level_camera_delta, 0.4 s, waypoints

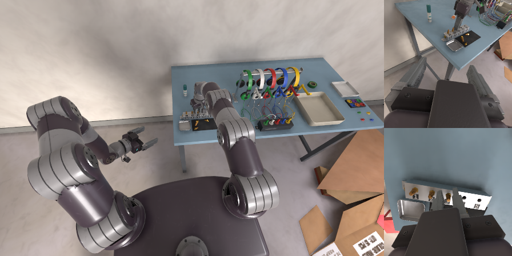R 38 795 639, -5 99 10, 90 0 44, 22. L -226 693 397, 58 45 68, 75 3 -66, 94. Camera 841, 0 84 54, 100 0 0

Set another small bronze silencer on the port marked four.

R499474474498498499513 L500500500
